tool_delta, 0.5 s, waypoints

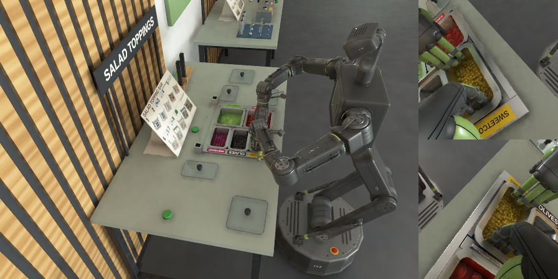R 242 1148 1316, 5 96 29, -20 29 -94, 80, tips 15 -1 124, 21 94 125, 4 94 125, -13 94 122, -28 96 107. L 197 1147 1099, -7 95 -29, -20 -30 -93, 80, tips 15 1 125, 21 -94 125, 4 -94 125, -13 -94 121, -27 -95 107. Base. Camera 2019, -3 68 73, 100 5 0

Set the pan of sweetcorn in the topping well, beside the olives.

R504492516503499502486t500500500i499482501m500484498r500497500l500500500 L504505515497501499486t500500500i500517501m500516499r501504501l500499500 B500500500
